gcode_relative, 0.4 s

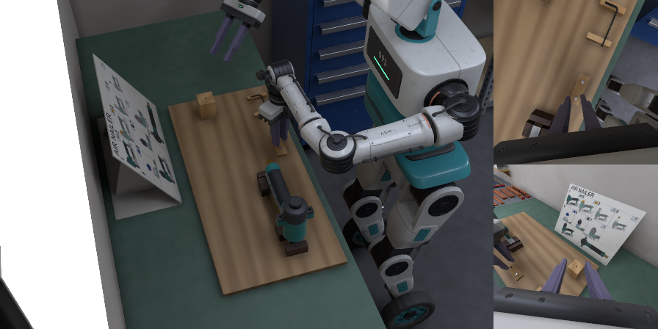R 514 -320 224, 63 42 -65, 56 -83 0, 44. L 406 -72 71, 0 0 -100, -87 -50 0, 24. Base. Camera 817 1167 1487, -16 -63 -76, -96 27 -3

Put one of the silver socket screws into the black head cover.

T1 G91 G1 X-0.1 Y-0.3 Z-0.4
T2 G91 G1 X0.1 Y-0.2 Z-5.1 A-0.1 B0.2 C-0.1 S24.3
